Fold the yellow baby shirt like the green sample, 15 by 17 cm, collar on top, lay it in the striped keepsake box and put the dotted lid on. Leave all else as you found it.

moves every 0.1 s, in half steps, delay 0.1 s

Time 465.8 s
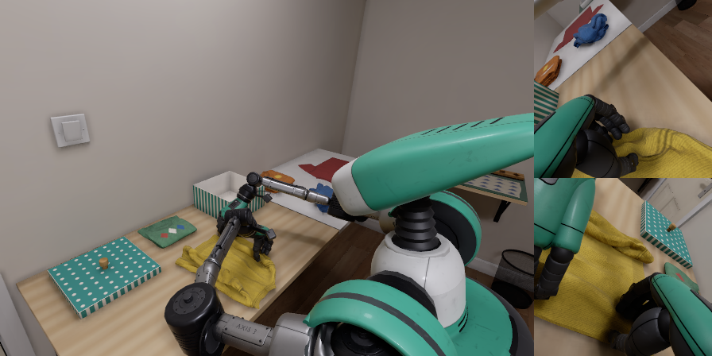C523 R474655469500600500422500437023t515527624i521566625m504564625r488564622l472566609e568610456 L501654442501600500443501418027t516474624i521432625m504433625r488435622l472432609e472608341

Rt500504500i500496500m500495500r500494500l500495500 Lt500495500i500504500m500504500r500505500l500505500
Rt500504500i500495500m500495500r500494500l500495500 Lt500495500i500504500m500504500r500505500l500505500
Rt500504500i500495500m500495500r500494500l500495500 Lt500495500i500504500m500505500r500505500l500505500
Rt500505500i500495500m500495500r500494500l500495500 Lt500495500i500504500m500505500r500505500l500505500
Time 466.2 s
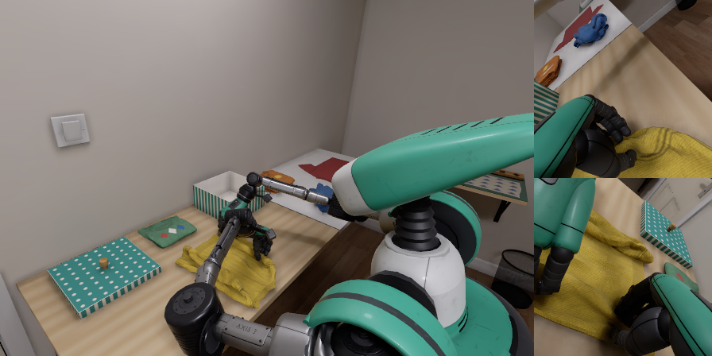C523 R474655469500600500422500437013t515532624i521561625m504558625r488557622l472560609e568610456 L501654442501600500443501418017t515469625i521437625m504438625r488441622l472438609e472608341

Rt500505500i500495500m500495500r500494500l500495500 Lt500495500i500504500m500505500r500505500l500505500
Rt500505500i500495500m500495500r500494500l500495500 Lt500495500i500504500m500505500r500505500l500506500
Rt500505500i500495500m500495500l501495500 Lt500494500i500505500m500505500r500505500l500506500
Rt500505500i500495500m500495500r500497499l501496500 Lt500494500i500505500m500505500r500505500l501506500
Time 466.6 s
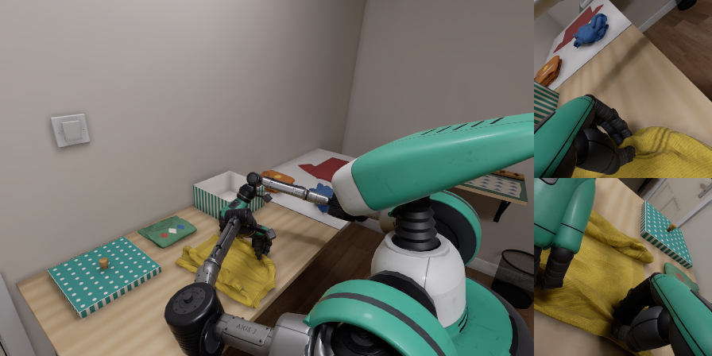C523 R474655469500600500422500437001t515537624i521555626m504552625r488550622l472553609e568610456 L501654442501600500443501418006t515464625i521442625m504444625r487447622l472445609e472608341

Rt500506500i500494499m500496500 Lt500494500i500505500m500505500r500505500
Rt500507499i500493498 Lt500492499i500506499m500506499
Rl500499500 Li500507499m500507499
Rt501520493i499489496m501494497 Lt500496499i500507499
